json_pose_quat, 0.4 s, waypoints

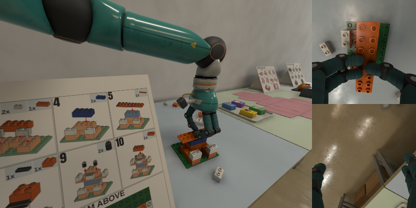R 352 -443 248, -1 0 -100, 14 99 0, 126, tips 0 -75 146, 12 74 147, -12 74 147. L 498 10 76, -4 -3 -100, 74 68 -5, 2, tips 0 10 128, 12 -9 130, -12 -9 130. Base. Head 22 22. Camera 194 34 293, 86 34 -38, 37 -93 0
{"right": {"position": [0.352, -0.443, 0.248], "rotation": [0.003, -0.068, -0.998, -0.001], "gripper": 0.126, "thumb": [0.000, -0.075, 0.146], "index": [0.012, 0.074, 0.147], "middle": [-0.012, 0.074, 0.147]}, "left": {"position": [0.498, 0.010, 0.076], "rotation": [0.013, -0.402, -0.915, 0.021], "gripper": 0.002, "thumb": [0.000, 0.010, 0.128], "index": [0.012, -0.009, 0.130], "middle": [-0.012, -0.009, 0.130]}, "base": [0.000, 0.000, 0.000], "head": [0.375, 0.392]}

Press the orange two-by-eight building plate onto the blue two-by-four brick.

{"left": {"position": [0.498, 0.011, 0.062], "gripper": 0.006, "thumb": [0.000, 0.011, 0.130], "index": [0.012, -0.010, 0.131], "middle": [-0.012, -0.010, 0.131]}}
